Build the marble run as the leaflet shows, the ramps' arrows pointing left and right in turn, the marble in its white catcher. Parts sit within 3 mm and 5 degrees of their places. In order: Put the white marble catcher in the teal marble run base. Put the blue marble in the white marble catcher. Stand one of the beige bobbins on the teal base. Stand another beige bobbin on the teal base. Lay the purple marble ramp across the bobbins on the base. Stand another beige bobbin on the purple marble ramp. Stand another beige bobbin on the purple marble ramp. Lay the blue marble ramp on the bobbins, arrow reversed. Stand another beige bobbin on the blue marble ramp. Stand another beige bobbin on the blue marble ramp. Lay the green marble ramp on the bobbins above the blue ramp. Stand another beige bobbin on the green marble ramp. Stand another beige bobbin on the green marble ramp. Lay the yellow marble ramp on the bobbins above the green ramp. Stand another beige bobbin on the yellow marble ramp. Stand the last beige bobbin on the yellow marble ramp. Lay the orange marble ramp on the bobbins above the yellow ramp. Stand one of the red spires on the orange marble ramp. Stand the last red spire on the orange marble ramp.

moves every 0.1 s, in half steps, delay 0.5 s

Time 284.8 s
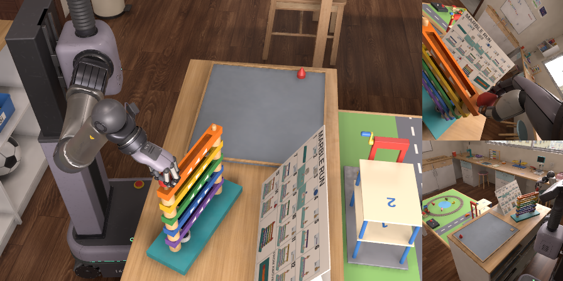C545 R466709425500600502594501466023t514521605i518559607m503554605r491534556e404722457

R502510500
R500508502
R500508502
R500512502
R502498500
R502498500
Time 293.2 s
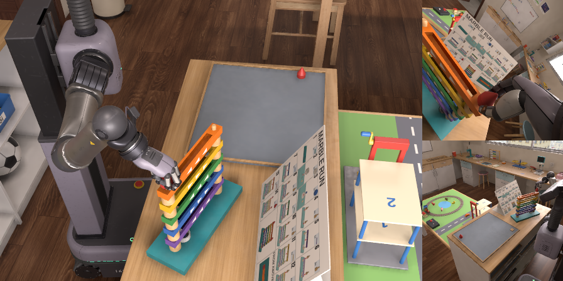C545 R466711425499600508594503466022t514522605i518559607m503553604r491534556e403721457

hold
R499488504
R499480504
R499476504
R500480502
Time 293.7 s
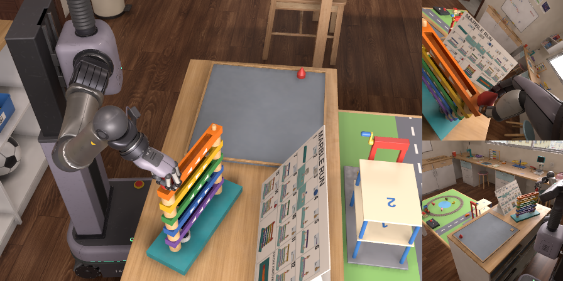C545 R467711425499600508594504466022t514522605i518559607m503553604r491534556e404721457

hold
hold
hold
hold
R500506502502500500500
R500512502504500499500
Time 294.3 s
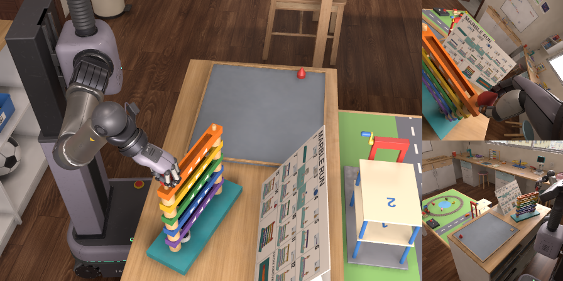C545 R467708425499600508594503466022t514522605i518559607m503553604r491534556e405718457

R500516502
R500512502
R500506502
R500502502
hold
hold
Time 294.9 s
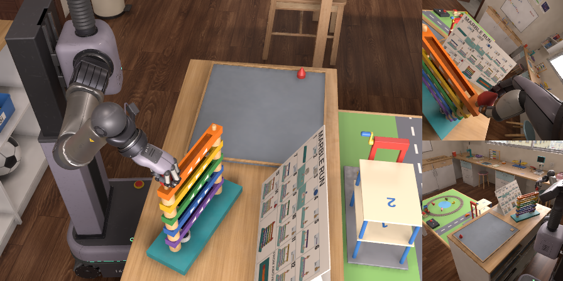C545 R466709425500600510594504466022t514522605i518559607m503553604r491534556e404719457

hold
R500500502
R499504504
R499508504
R499510504
R500508502
R500508502
R500508502
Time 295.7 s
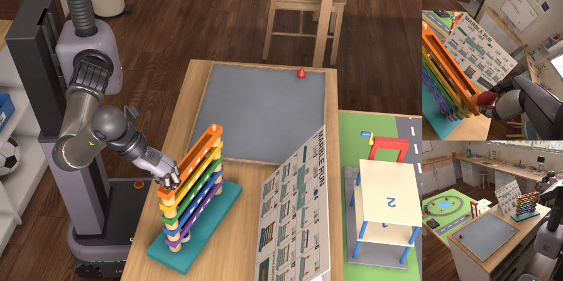C545 R466710425500599510594504466022t514522605i518559607m503553604r491534556e404720457

R500510502
R500512502
R500514500
R500512502
R500510502
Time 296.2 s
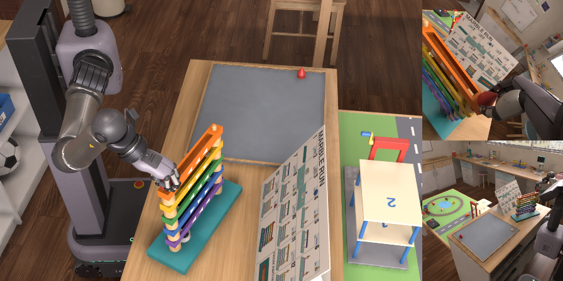C545 R466713425500600510594504466022t514522605i518559607m503553604r491534556e403722457

R502498502
R502496500
hold
hold
hold
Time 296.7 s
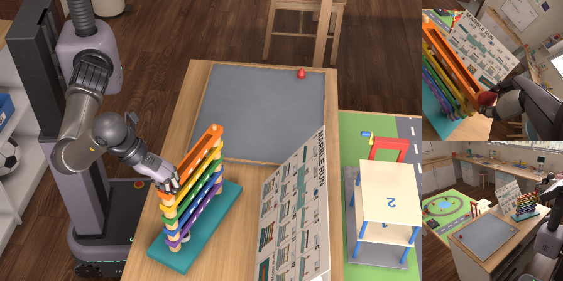C545 R466715425500600510594503466022t514522605i518559607m503553604r491534556e402724457

hold
hold
R502502502
R501508504
R503510505500500498500
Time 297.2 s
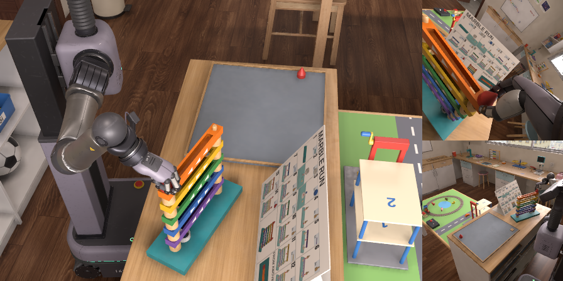C545 R466715425500599510594504466022t514522605i518559607m503553604r491534556e402723457

hold
Rt498503499m500502501
R502500500t497505499m501503502
Rt497508498m501505503
Rt499512497
Rt501515496m501505503
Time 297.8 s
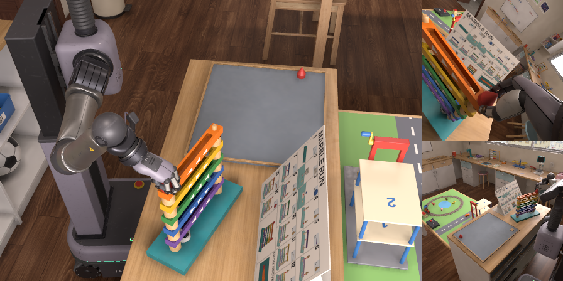C545 R466715425501600510594502466022t514522605i518559607m503553604r491534556e402724457

Rt502518495m500505502
R500502502
R500498502
R500488502
R500478502
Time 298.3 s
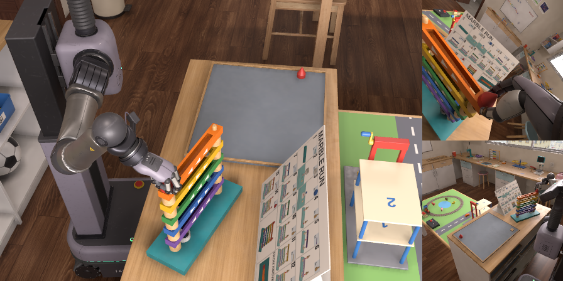C545 R466715425501600510594502466023t511522605i518559607m504555606r491534556e402724457

R500468502t500500501m500494497
R499466504t501499501m500491496
R502472502500500502500m500489496
R502480502t503506499m500490495
Rt504513497m500492497
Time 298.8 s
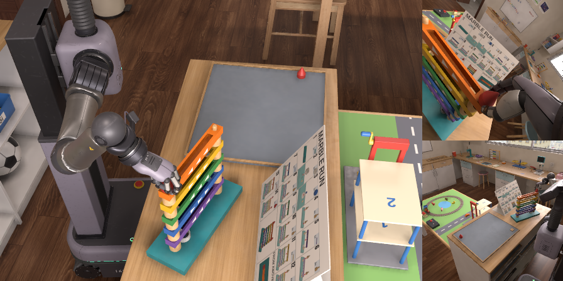C545 R466713425501599510594503466023t510525604i518561607m504560607r491534556e403722457

Rt505518495m500496498
hold
hold
Rt499505499m501505502
R502500502498500500500t498507499m501507503
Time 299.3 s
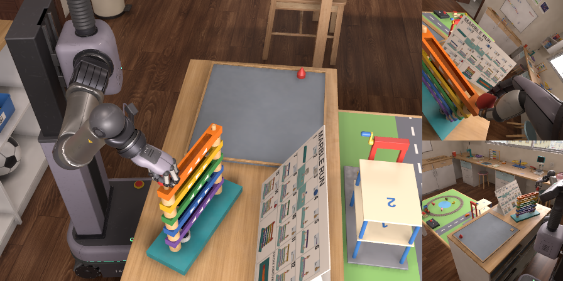C545 R466708425500599510594503466022t512518606i518555606m503550603r491534556e405718457

R501504504492500499500t498510499m502509503
R501506506490500500500t500514498m500504502
R501506506t501517497m499498499
R501504504496500499500t503519495m499495498
hold
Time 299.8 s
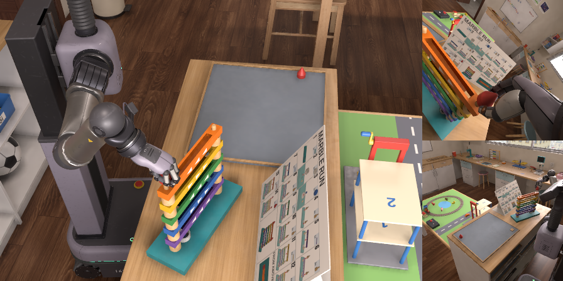C545 R466708425500599510594503466024t513520605i518558607m504555605r491534556e405718457

hold
Rt501500499m500495499
Rt501500498m500493498
Rm500491498
Rt502507497i500496499
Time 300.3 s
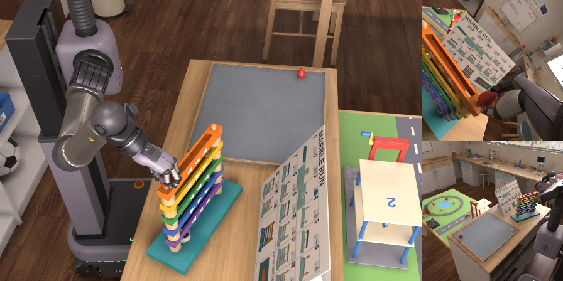C545 R466709425500600505594501466022t511524605i518561607m503557606r491534556e404720457

Rt503512497i500496498m501497499
Rt504518496i500497498m501501499
Rt504520496i499495498m501504499
Ri499491497m501505499
Ri499487497m500503500
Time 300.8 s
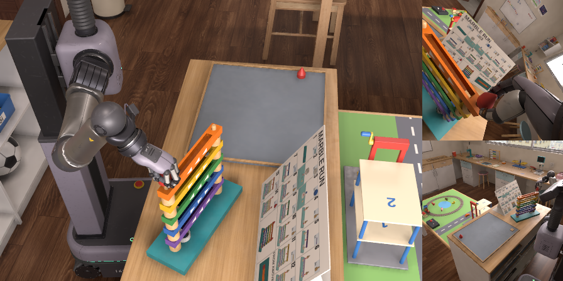C545 R466709425501600505594501466023t511518604i518556606m503551605r491534556e404721457

hold
Rm499496501
Rm499493501
Rm498493501
Rm499492500
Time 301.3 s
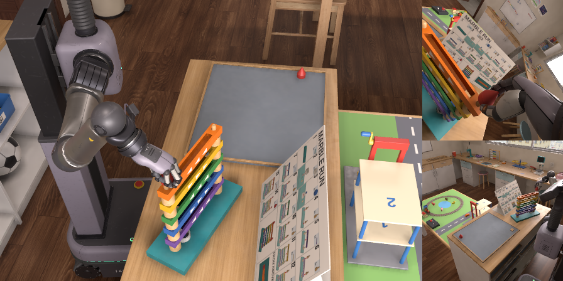C545 R466709425501600505594501466022t514525604i518562606m504558605r491534556e404720457

Rm500492498
Rm502495497
hold
R497498504498500500500
R493498505495500495500
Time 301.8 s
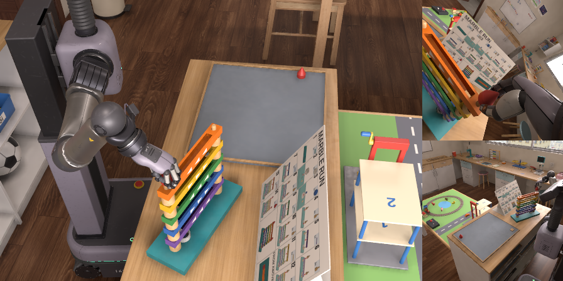C545 R466709425501600505594501466020t515524604i518561606m502554607r491534556e404720457

R491498507493500493500
R491500505
R493502503497500495500
hold
R499500504
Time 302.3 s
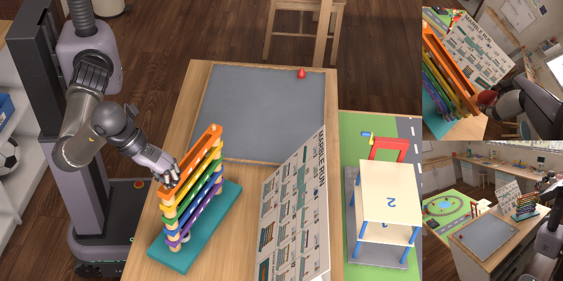C545 R466709425501600504594500466020t515524604i518561606m503553606r491534556e403721457

hold
hold
hold
R500498500502500500500
R500498500506500499500
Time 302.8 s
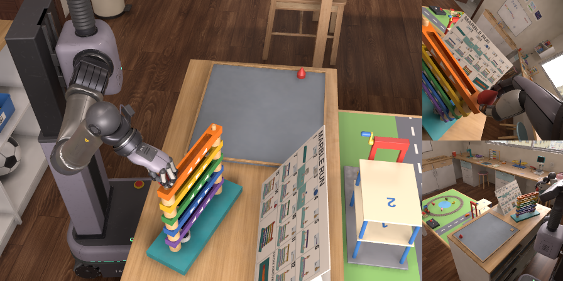C545 R465710425505600502594496466020t515524604i518561606m503553606r491534556e402724457

hold
hold
hold
hold
R500498502502500500500
hold
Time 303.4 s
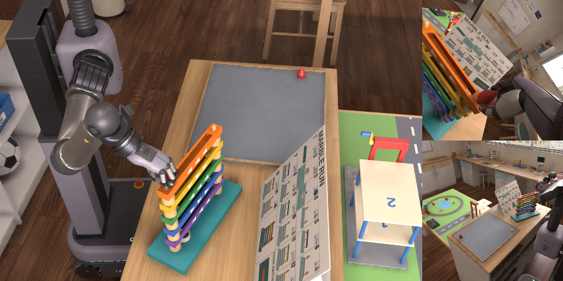C545 R465710425505600504594497466020t515524604i518561606m503553606r491534556e402724457

R502502502
R501506504502500500500
R501508504
R500508502
R500510502
R498512502
R500512502
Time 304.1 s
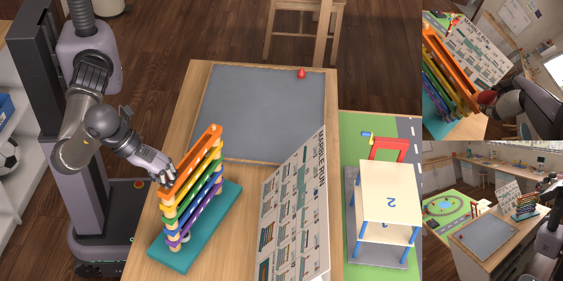C545 R465710425505600505594497466020t515524604i518561606m503553606r491534556e402724457

R500498502
hold
R502498500m500502499
Rm500504499
Rm501505499
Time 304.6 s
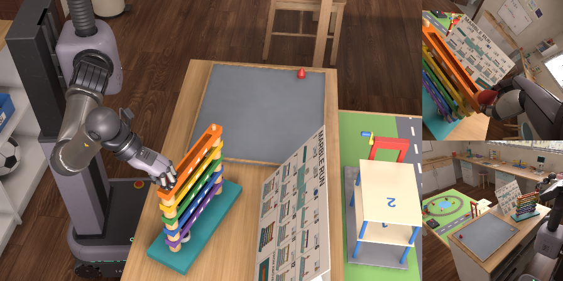C545 R465712425505600506594497466020t516524604i518561606m503553606r491534556e401725457

Rm501502499
Rm501499500
R502500500m500497501
R502498498
R502500498
